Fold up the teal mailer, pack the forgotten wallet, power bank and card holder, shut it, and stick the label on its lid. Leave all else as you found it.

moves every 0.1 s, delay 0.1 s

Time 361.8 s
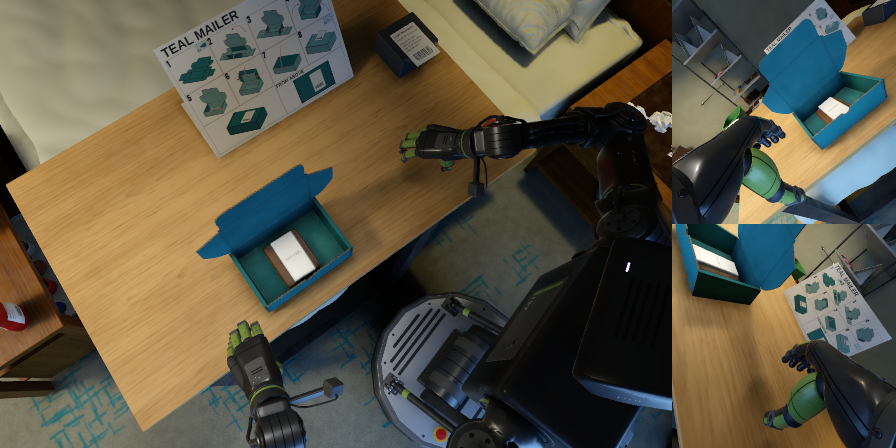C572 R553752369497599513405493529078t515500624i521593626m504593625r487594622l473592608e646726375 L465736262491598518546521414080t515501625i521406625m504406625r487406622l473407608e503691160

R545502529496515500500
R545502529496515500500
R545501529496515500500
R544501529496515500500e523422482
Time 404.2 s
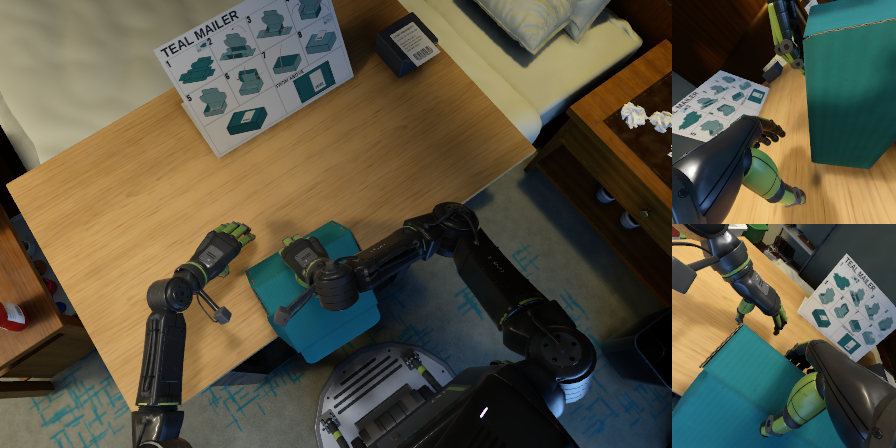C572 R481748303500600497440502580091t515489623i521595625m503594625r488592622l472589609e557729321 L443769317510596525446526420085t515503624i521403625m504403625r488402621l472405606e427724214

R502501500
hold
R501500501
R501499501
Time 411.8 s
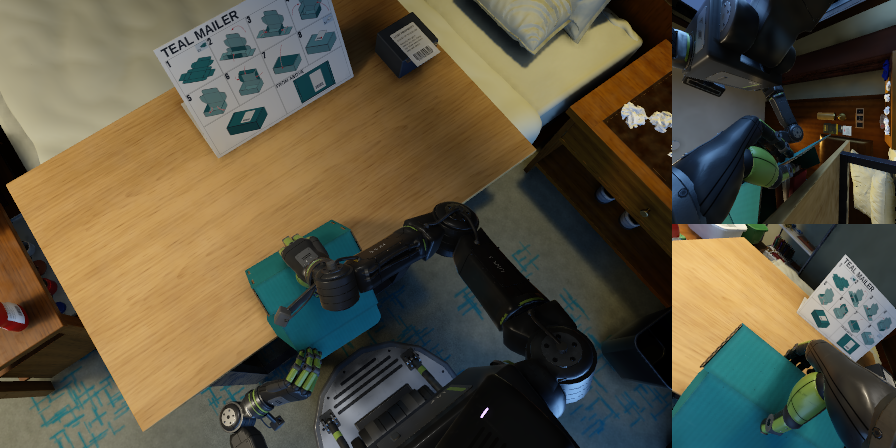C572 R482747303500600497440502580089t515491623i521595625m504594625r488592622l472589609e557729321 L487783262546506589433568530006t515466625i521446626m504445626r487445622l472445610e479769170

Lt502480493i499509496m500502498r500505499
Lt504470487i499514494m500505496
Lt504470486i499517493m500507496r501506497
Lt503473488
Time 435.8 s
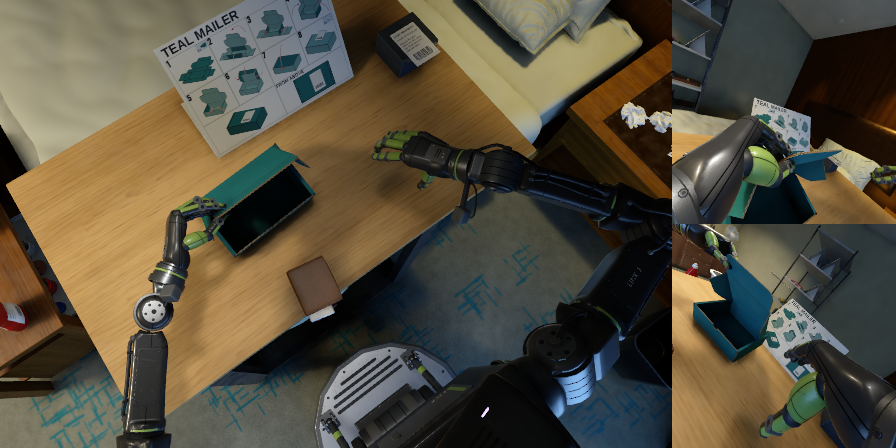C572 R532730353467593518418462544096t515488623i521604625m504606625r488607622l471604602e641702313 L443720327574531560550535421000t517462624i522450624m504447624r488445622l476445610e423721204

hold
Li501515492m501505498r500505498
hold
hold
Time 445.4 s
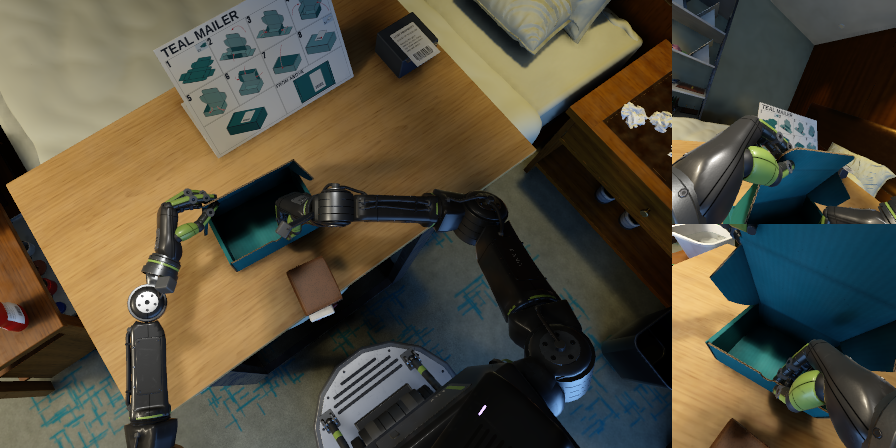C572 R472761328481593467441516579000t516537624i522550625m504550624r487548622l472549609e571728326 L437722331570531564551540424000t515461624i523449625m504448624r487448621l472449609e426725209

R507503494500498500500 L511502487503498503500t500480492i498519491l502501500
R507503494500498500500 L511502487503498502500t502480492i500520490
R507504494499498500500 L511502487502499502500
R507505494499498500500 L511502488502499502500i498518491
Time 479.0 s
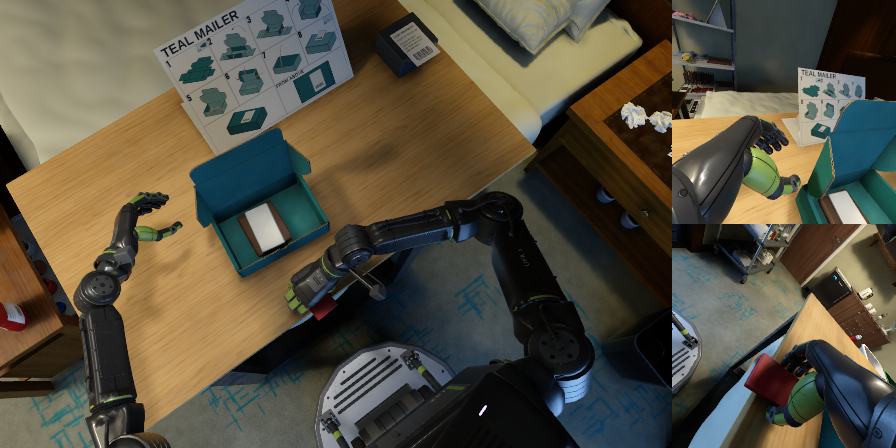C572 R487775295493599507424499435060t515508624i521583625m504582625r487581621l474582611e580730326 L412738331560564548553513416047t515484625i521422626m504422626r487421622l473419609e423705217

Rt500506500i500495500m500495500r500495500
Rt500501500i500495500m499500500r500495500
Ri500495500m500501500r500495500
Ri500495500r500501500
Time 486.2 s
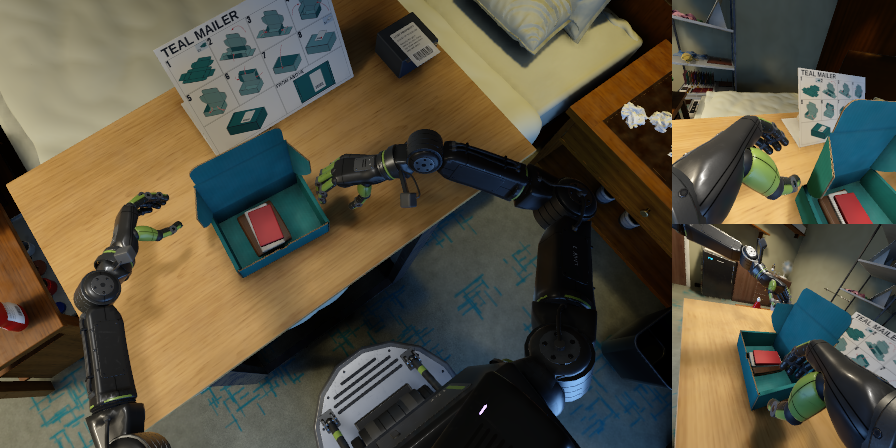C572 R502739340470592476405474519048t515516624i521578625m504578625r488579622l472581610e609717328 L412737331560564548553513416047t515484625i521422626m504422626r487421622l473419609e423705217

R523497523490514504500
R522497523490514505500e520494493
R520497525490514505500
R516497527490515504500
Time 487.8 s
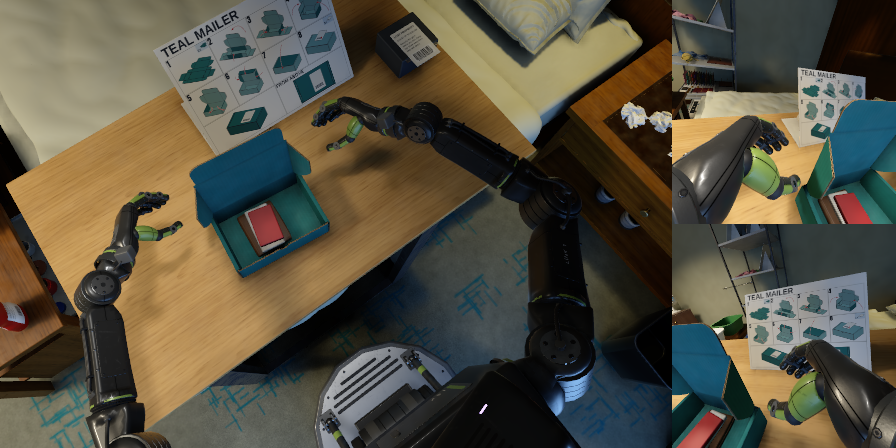C572 R491737377429564471453487587048t515516624i521578625m504578625r488578622l472581610e603719329 L412738331560564548553513416047t515484625i521422626m504422626r487421622l473419609e423705217

hold
hold
R501499499
hold
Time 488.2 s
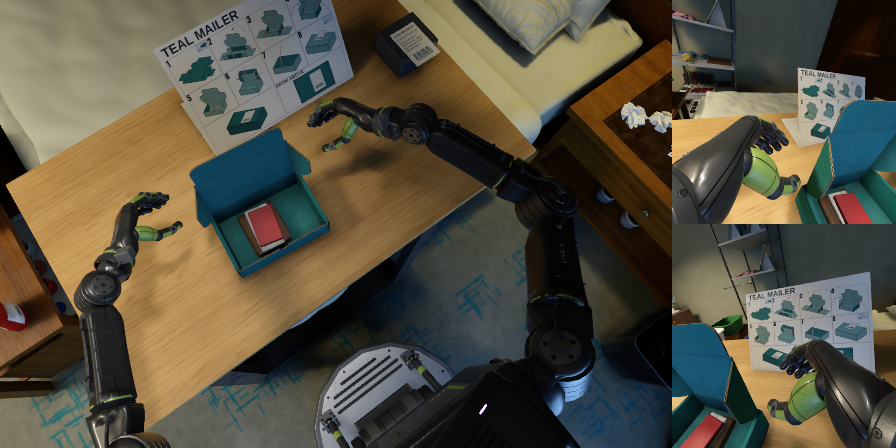C572 R491737377429564472453487587048t515516624i521578625m504578625r488578622l472581610e601719329 L412737331560564548553513416047t515484625i521422626m504422626r487421622l473419609e423705217

R499499499
R499498499
hold
hold
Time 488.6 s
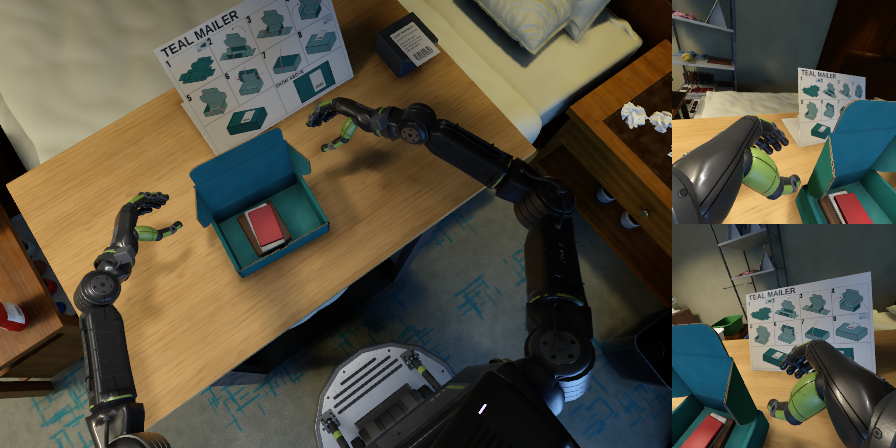C572 R490737377429564472453487587048t515516624i521578625m504578625r488578622l472581610e601719329 L412738331560564548553513416047t515484625i521422626m504422626r487421622l473419609e423705217

hold
L501499498
R501499498 L502499497500499500500 B502501498
R502499496 L503499495 B504503496
R502499495500499500500 L503498493500499500500 B506505495
R501499494 L503499491500499500500 B507506494
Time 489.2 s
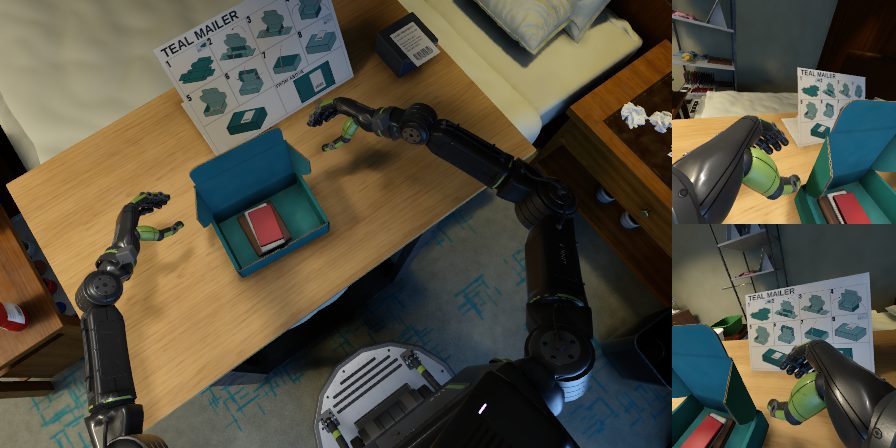C572 R491737377428564472454487588048t515516624i521578625m504578625r488578622l472581610e601719329 L413737331560564548553513416047t515484625i521422626m504422626r487421622l473419609e421704217

R501499493500498500500e503497500 L504499489500498500500 B508508493
R503499493 L506500487500498500500 B509509491
R504498492500498500500 L507499485500498500500 B511509490
R503499491500498500500 L507499486500498500500 B511509490
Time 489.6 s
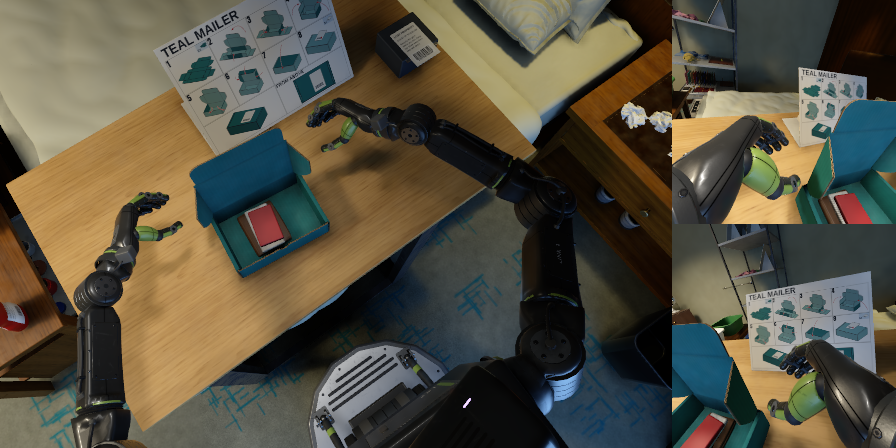C572 R490737377428564472454487588048t515516624i521578625m504578625r488578622l472581610e601719329 L412737331560564548553513416047t515484625i521422626m504422626r487421622l473419609e415703214

R503499492500498500500 L507498487500498500500e496491486 B512510490
R504499492500498500500 L507499486500498500500e496490487 B512510489
R503498492500497500500 L507499485500498500500 B511510489
R503498492 L507499486 B511510490
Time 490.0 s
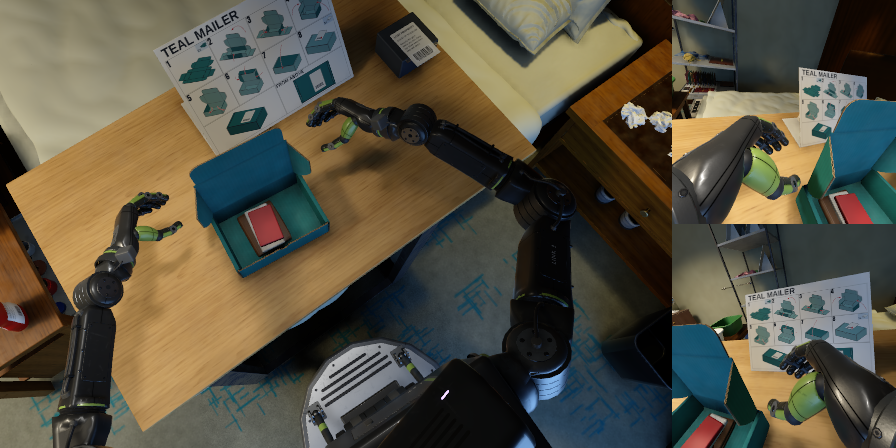C572 R490737377428564472454487588048t515516624i521578625m504578625r488578622l472581610e600719328 L412737332560564548553513417047t515484625i521422626m504422626r487421622l473419609e406699213

R503497492501498500500 L507497487500499500500 B510509490
R503500493500498500500 L506500488500498500500 B509508491
R503499495 L506499490 B508507493
R503498495500499500500 L505498492500499500500 B507506494
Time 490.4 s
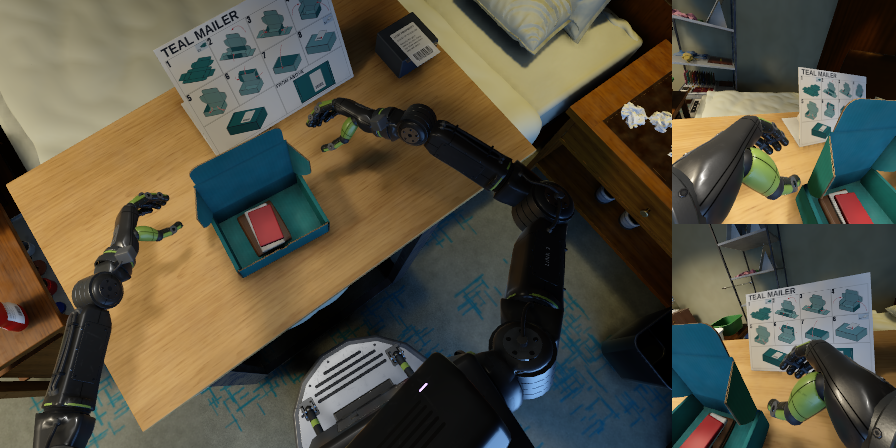C572 R490737377429564472453487588048t515516624i521578625m504578625r488578622l472581610e600720327 L412738331560564548553513416047t515484625i521422626m504422626r487421622l473419609e399696213

R502499496 L503499494 B505504496
L502499496 B503503497
L502499497
hold
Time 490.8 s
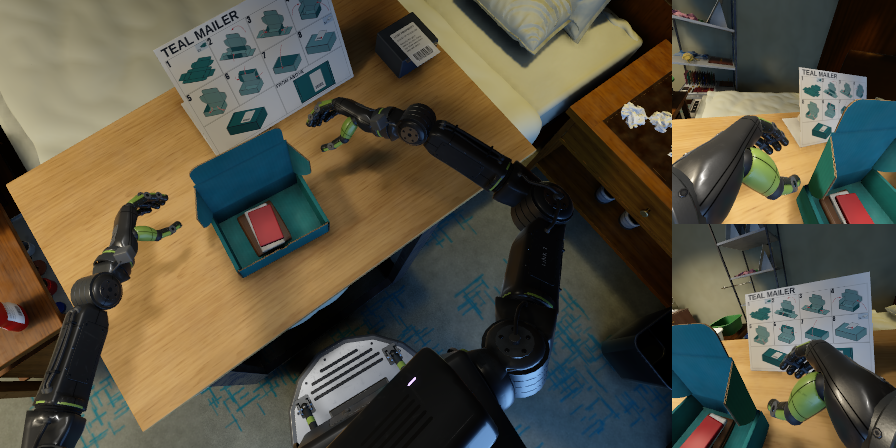C572 R490737377429564472454487588048t515516624i521578625m504578625r488578622l472581610e599720327 L412738332560564548553513416047t515484625i521422626m504422626r487421622l473419609e396694214

hold
hold
R500499499 L501499500
hold
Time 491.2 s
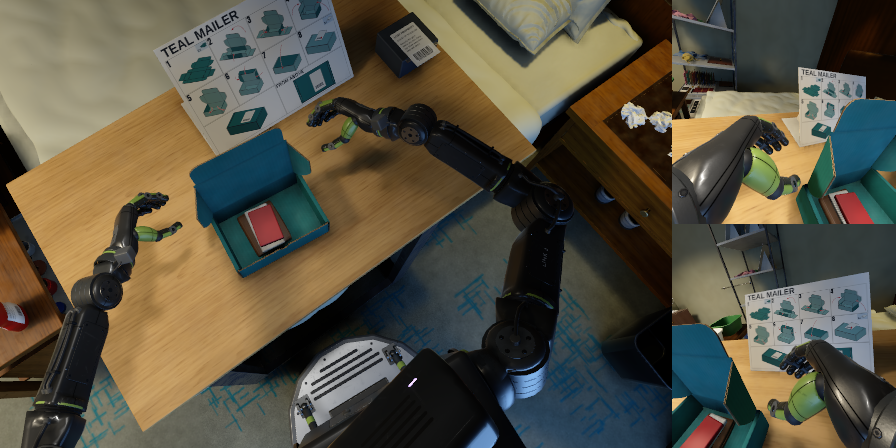C572 R491737377429564472454487588048t515516624i521578625m504578625r488578622l472581610e599720327 L412737331560564548553513416047t515484625i521422626m504422626r487421622l473419609e396694214

hold
hold
R488500491501499500500 L514500506500501501500
R476500483502498501500m500501500r500501500 L527501512501502502500t500501500m500499500l500499500
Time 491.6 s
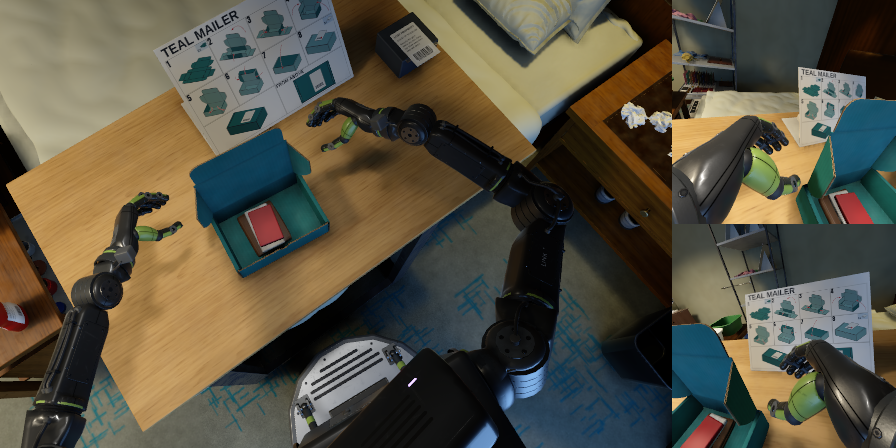C572 R490737377429564472454487588048t515516624i521578625m504578625r488578622l472581610e599720327 L412738332560564548553513416047t515484625i521422626m504422626r487421622l473419609e396694214

R474497479505495502500 L531498511504505503500
R481492479508493503500 L527493506507507505500
R486488480510491504500 L524489502508509506500
R487487481511490505500r500497500l500498500 L523487501510511507500t500499500i500501500m500501500r500502500l500503500
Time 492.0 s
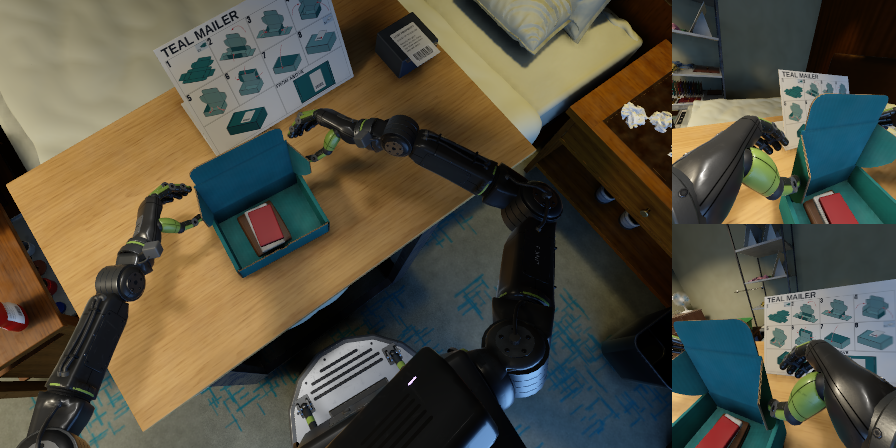C572 R480735368429564472447478582048t515516624i521578625m504579625r488579622l472581610e595721328 L425736336560564547544522413048t515485624i521422626m504422626r487421622l473419609e397692219

R489490484512489505500t501506500i500497500m500499500 L520490501511511508500t501494499i500503499m500502499
R489492486513489505500t501512499i500494500m500497500r500496500l500497500 L517492503511511508500t501488498i500506499m500504499r500504500l500504500
R489493489512489505500t502518497i500491499m500495499 L515492504511511508500t502482497i499509499m500505499r500506500l500506500
R489495490511490506500t502516497i500492499m500494499r500497500l500497500 L515494503511510507500t502481496i500511499m500505499
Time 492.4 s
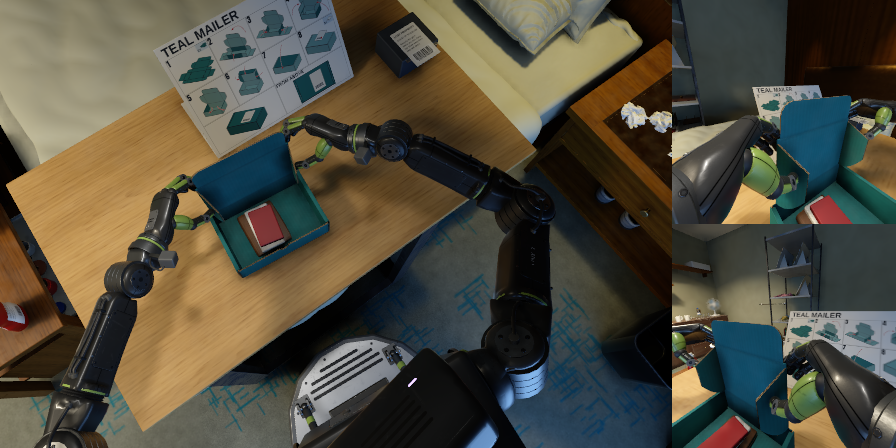C572 R475732362429565472437460567039t514522624i521574625m504577625r488576622l472578610e592724328 L432733337560565547526540412039t514478623i521425625m504424625r487424622l473422609e397704219

R498502486512494506500t502510498i500494499r500494500l500494500 L515502494511507507500t502486497l500503500
R508510480513498507500t501503500m500497500r500493500l500493500 L515510484513503507500t501490498i500510498m500505499r500505500l500505500
R512515478513500508500t500503500i500496500m500497500l500494500 L514514479514501507500t500497500i500506499m500504500r500505500l500505500
R512519478513500508500i500496500r500496500 L513518479514500507500t499501501i500503500m500502501r500503500l500503500
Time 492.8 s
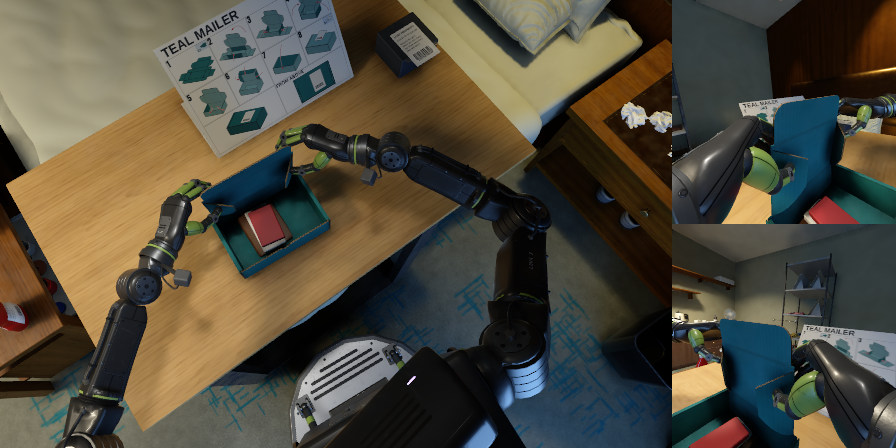C572 R475734356425562478437443553025t516530622i521569624m504571624r488569622l472572610e593730325 L438735334557562553514557419021t516466622i521432624m504430624r487430622l473428609e399716216

R510522481514500508500t499501500l500497500 L511522482515500508500t499502500i501500500m500498500r500498500l500498500
R509524483515500508500t499499501i500499500 L511523484516500508500t500500499i500499500m500499500
R509525483516500509500t500499500r500501500l500501500 L510524484516500509500t500498499m500501499
R509525483516500509500t501501500m500499500r500501500l500501500 L509523484517500509500i500502500m500502500
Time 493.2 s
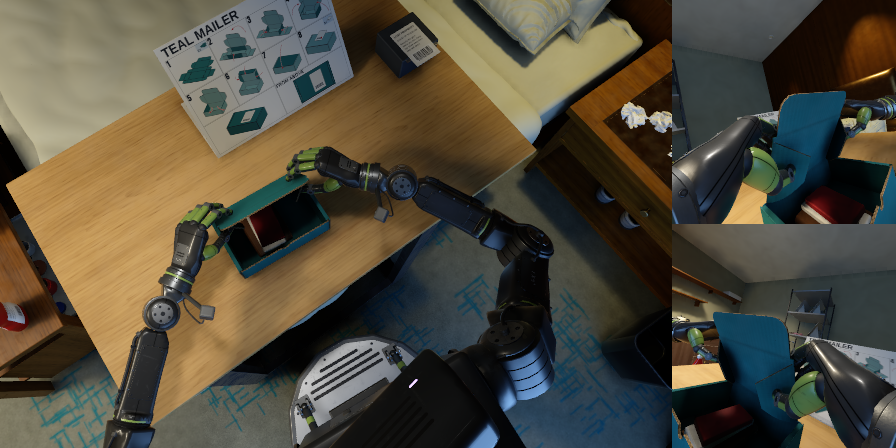C572 R479742349418556491446426539025t515530623i521570625m504570624r488566622l472568610e598744314 L442743327549556567506574433024t516469622i521430625m504430624r487430622l473428609e406736207

R508527485516500509500 L507525486517500509500
R506527488516500509500m500499500e478538454 L505525489516500508500t500498500
R503518493510500505500e485521472 L503517495510500505500t500497500
R500508497e493507490 L502506499504500502500i499503499
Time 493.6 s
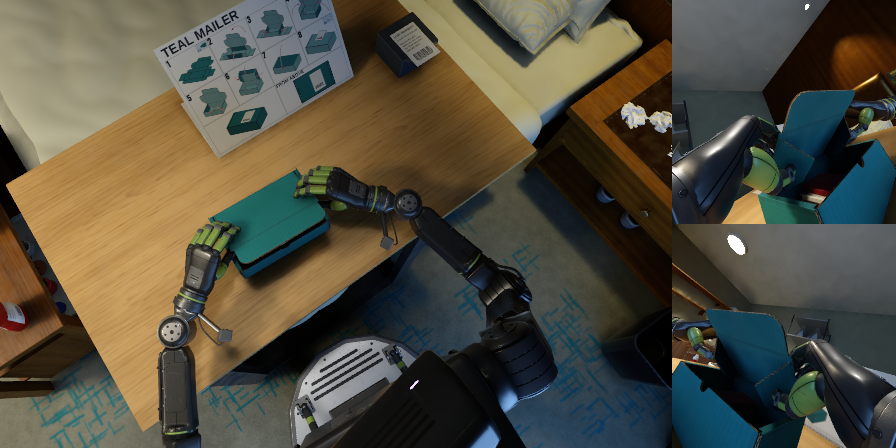C572 R482752344411545504457412520025t515530623i521571625m504569624r488567622l472569610e592763293 L444753321543545578495587452022t516468622i521430625m504432624r487430622l473428609e428760201

R499502499500499500500i500496499e498501499 Lt500496499
R499502499t501502499i500495499 L501500501i499503499
Ri500494499
Lt499496499i500503500
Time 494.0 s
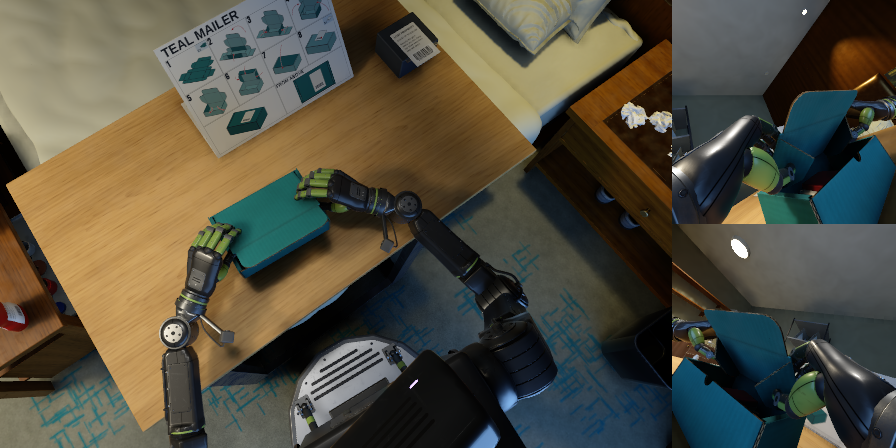C572 R482752344410544504457412519025t515530623i521571625m504569624r488567622l472569610e590765291 L444753322542545579494588453021t516467622i520431625m504432624r487430622l473428609e431762201

Ri500493498
R501500500
R509497505t501503499i499492498 Li500503499
R518494511
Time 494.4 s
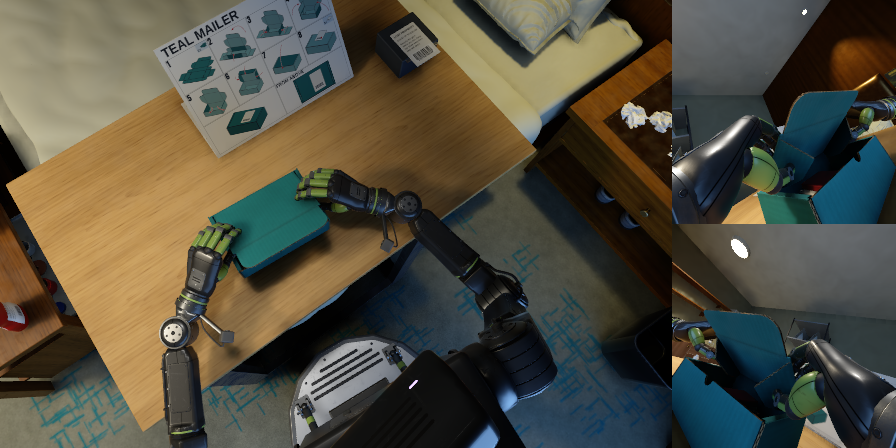C572 R483752344410544503457412519025t515530622i521570625m504568624r488567622l472569610e590765291 L444753322542545579494588453020t515467622i521431625m504432624r487430622l473428609e431762201

R524493514i499493499 Li501504499
R525494514t501496501i500502500m500506500r500506500l500506500 Lt500496498
R523491513499499496500t500477503i500519502m500518501r500517500l499521499
R519487512497499491500t499472503i501526502m500522501r500523500l499521499e527474523
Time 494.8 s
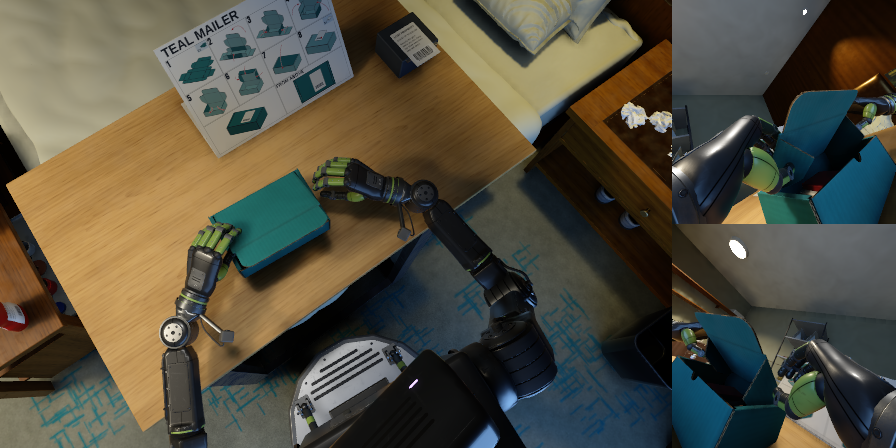C572 R493750350411545503456412519024t516530622i520566624m504572624r488571622l472573610e595763292 L444753322542545579495588453020t515466622i521431625m504432624r487430622l473428609e431762201

R513485509496498487500t499477502i501521501l501514498
R508485506495497484500t499488500r500510499l502504499
R505483504495497483500l501503499 Li499505499
R503482503496497483500r500501500 Lt501497499
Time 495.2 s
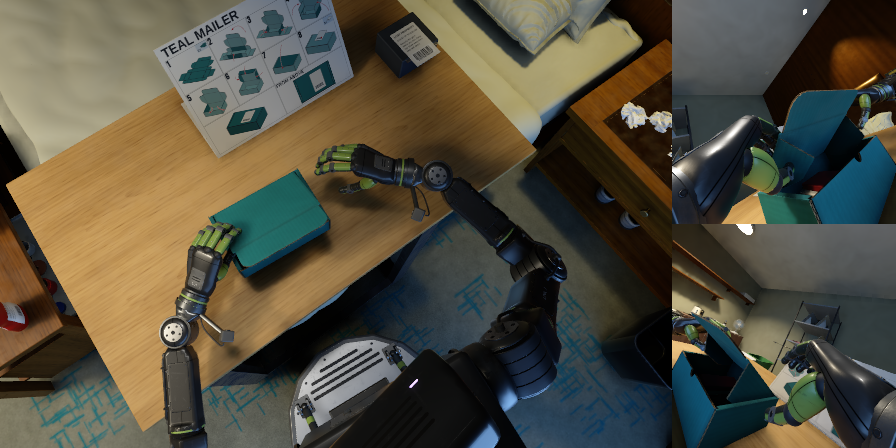C572 R498745354422563497438425523073t515503625i521591626m504591625r488592622l472592608e606749304 L444753322542545579495588453020t515466621i521431625m504432624r487430622l473428609e431762201

R502483501496497482500i500501500
R500483500496497482500t500499500 Li500506499
R499482500497498483500 Lt501497500
R497482499497498483500
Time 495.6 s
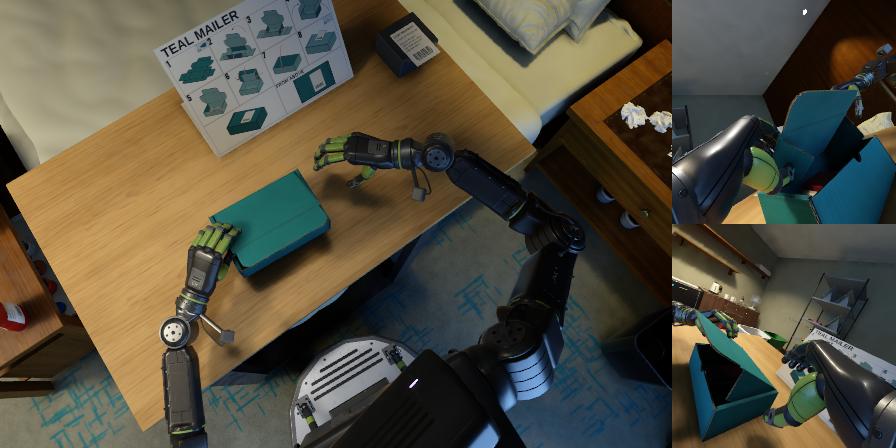C572 R499739355442581490420445523075t515502625i521592626m504591625r488592622l472594608e609732316 L444753322542545579495588453020t516466621i521431625m504432624r487430622l473428609e431762201

R494479496498500482500
R489478492499503482500
R484479488500506483500
R480484485501508485500
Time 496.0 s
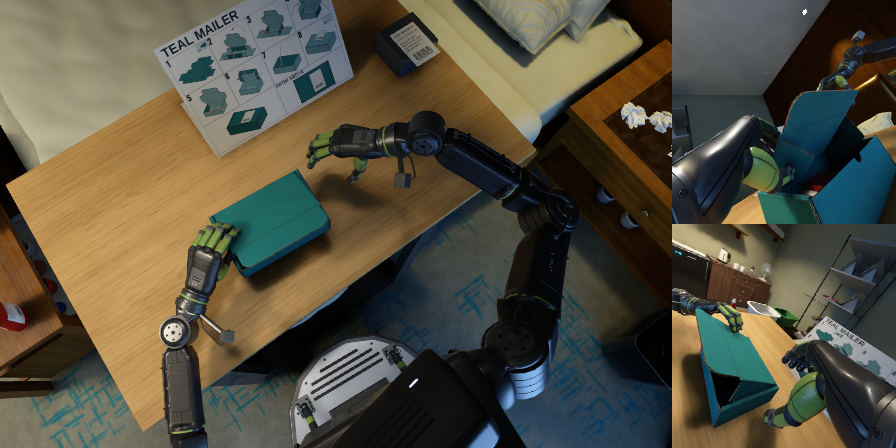C572 R497731353464593488409468527075t515502625i521592626m504591625r488592622l472594608e602721325 L444753322542545579495588453019t516466622i521432625m504432624r487430622l473428609e431762201

R476489483501511487500 Li500506498
R475493481502514489500
R476495481502516493500 Lt501498499
R477497481502517496500
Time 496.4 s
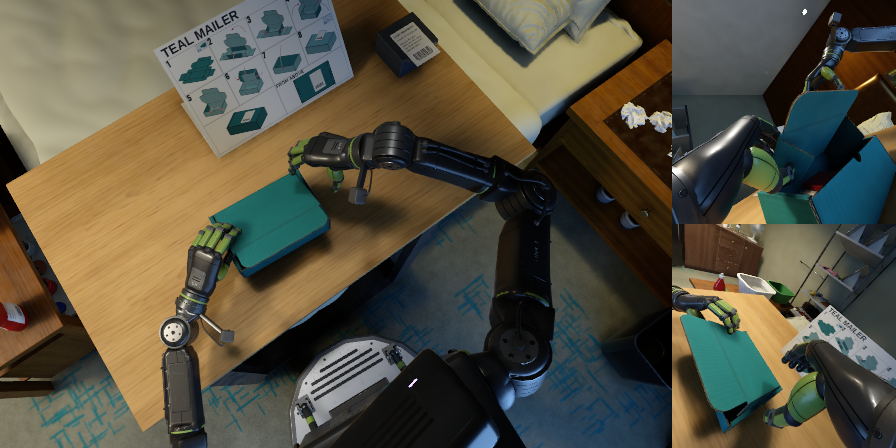C572 R487728346481598495411484543075t515502625i521592626m504591625r488592622l472594608e590715332 L444753322542545579495588453019t516466622i521432624m504432624r487430622l473428609e431762201

R478498482502518498500 Li500506499
R478498482502518499500
R478498483500518499500
R478500483499518499500
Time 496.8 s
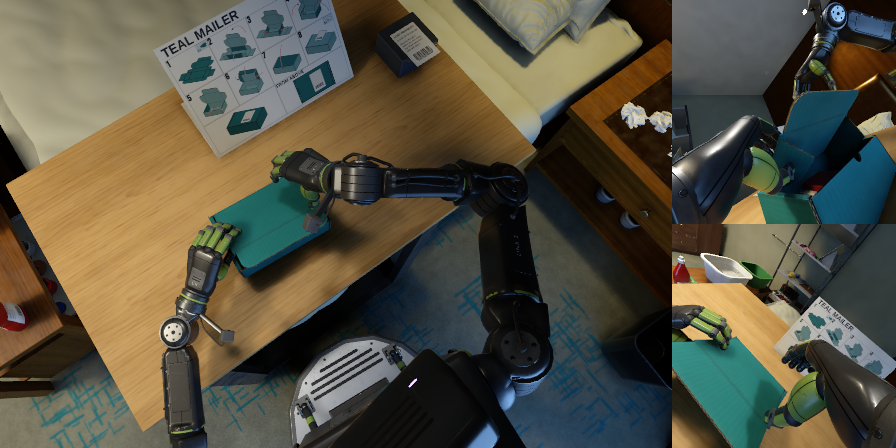C572 R478727339483599502425485564075t515502625i521592626m504591625r488592622l472594608e576713334 L444753322542545579495588453019t516466622i521432625m504432624r487430622l473428609e431762201

R478501483499518499500e461494500
R479502483498517499500
R480504483498514499500 Lt500498500
R483508482499509499500m500501500r500501500
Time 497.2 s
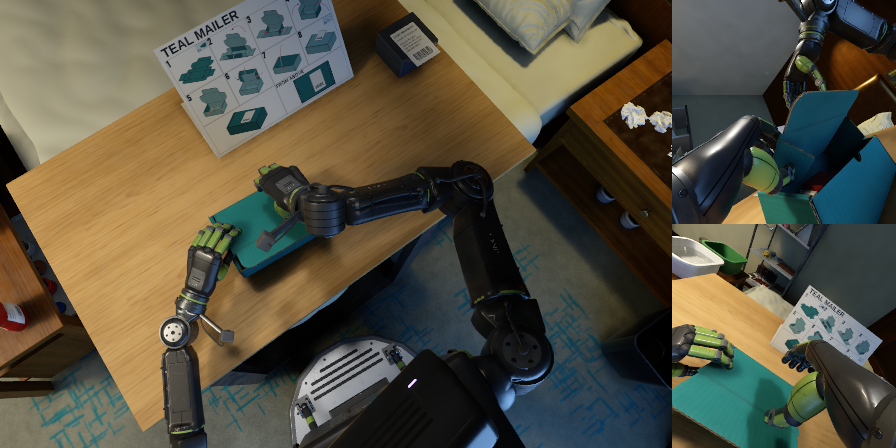C572 R468728333485599504444488582075t515502625i521592626m504591625r488592622l472594608e559711334 L444753322542545579495588453020t516466622i521432625m504432624r487430622l473428609e431762201

R492512484500504498500
R502516488500501497500
R507518490500500497500 Li499506499
R506517491500499497500
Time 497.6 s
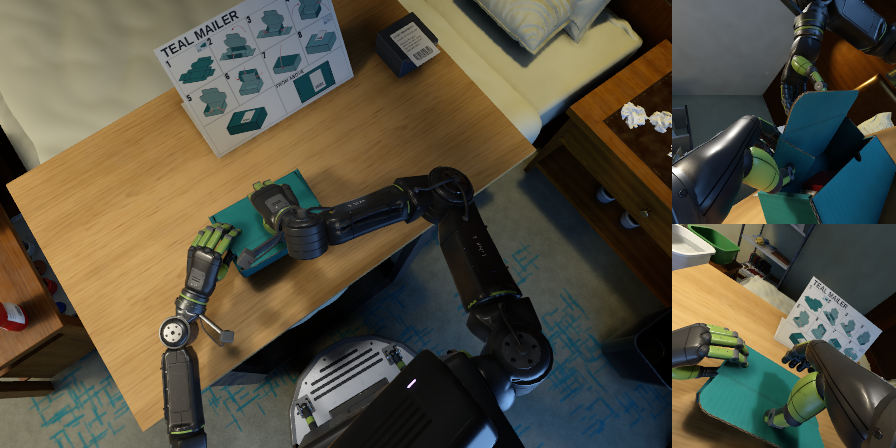C572 R465734327489599504449490585075t515502625i521592626m504592625r488593622l472594608e551713332 L444753322542545579495588453020t516467622i521432625m504432624r487430622l473428609e431762201

R504510495
Rt500498499
R502500499 Li500500499
Li500499500
